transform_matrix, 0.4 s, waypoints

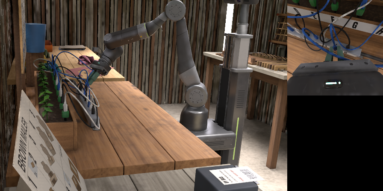R 586 -155 896, 64 29 -71, 41 -91 -1, 12. Base. Camera 843 1543 1275, -30 -92 -25, -95 30 5
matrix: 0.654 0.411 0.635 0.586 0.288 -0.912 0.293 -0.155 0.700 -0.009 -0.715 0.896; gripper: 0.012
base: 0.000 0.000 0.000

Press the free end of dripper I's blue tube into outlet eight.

matrix: 0.635 0.425 0.645 0.616 0.291 -0.905 0.310 -0.148 0.716 -0.010 -0.698 0.882; gripper: 0.000
